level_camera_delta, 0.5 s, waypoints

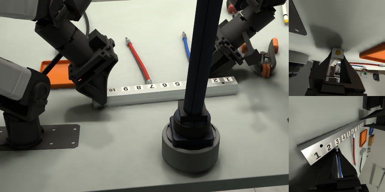R 117 559 868, -74 66 -11, -65 -75 -10, 10. L -94 561 799, 62 78 10, -16 0 99, 30. Camera 578, 0 58 82, 100 1 0

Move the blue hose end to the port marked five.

R501501506499502519490 L500500500500500500490
